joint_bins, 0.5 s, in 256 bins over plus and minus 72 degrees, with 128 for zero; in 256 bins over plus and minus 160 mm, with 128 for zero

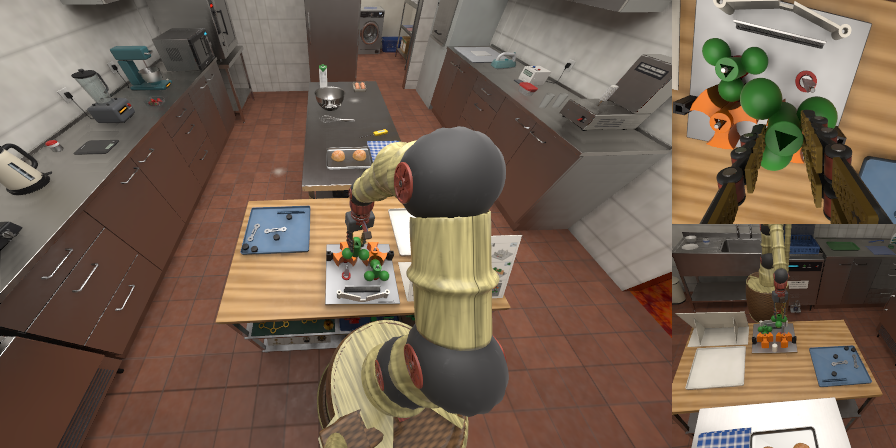R joints 16 -3 36 108 -1 39 -6, 459 -122 1054, 0 -1 -100, 16 99 -1, 34. Torso joints 306. Base. Camera 45 159 1792, 57 -26 -78, -42 -91 0

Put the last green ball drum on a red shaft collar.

119 126 131 133 128 121 128 2 128 128 128 128
